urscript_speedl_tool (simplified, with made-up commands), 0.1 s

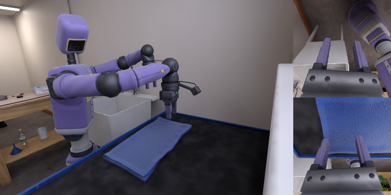R 81 224 567, 0 100 -2, -49 -2 -87, 48. L 13 157 807, 4 100 -6, -77 0 -63, 41. Camera 293, -2 26 96, 100 7 0

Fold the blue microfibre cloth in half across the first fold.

right: speedl(in_tool([-0.029, -0.068, 0.002, 0.02, -0.01, 0.40]), a=5)
right: rq_move(76)
left: speedl(in_tool([0.000, 0.000, 0.000, 0.00, 0.00, 0.00]), a=5)
left: rq_move(102)
